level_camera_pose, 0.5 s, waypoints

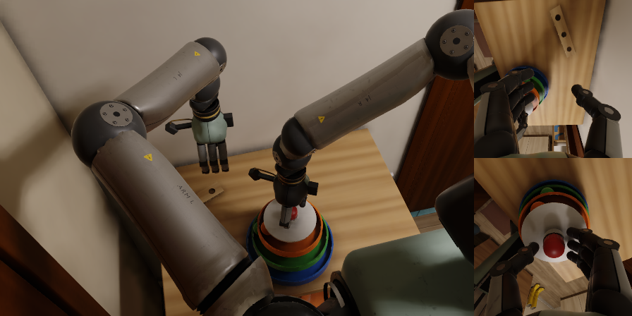R 48 916 528, -1 100 0, 29 1 96, 46, tips 0 -32 145, 23 30 146, 0 32 147, -23 30 146. L -124 836 648, 0 100 -1, -6 1 100, 62, tips 0 40 145, 23 -39 147, 0 -39 147, -23 -38 147. Base. Camera 1101, -7 80 60, 100 8 0
R512729382499600500529501596046t500500500i500500500m500500500r500500500 L469709412500600499494501600062t500500500i500500500m500500500r500500500 B500500500

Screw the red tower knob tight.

R512729382499600500531500595033t500508500i500492500m500492500r500492500 Lt500501500i500501500
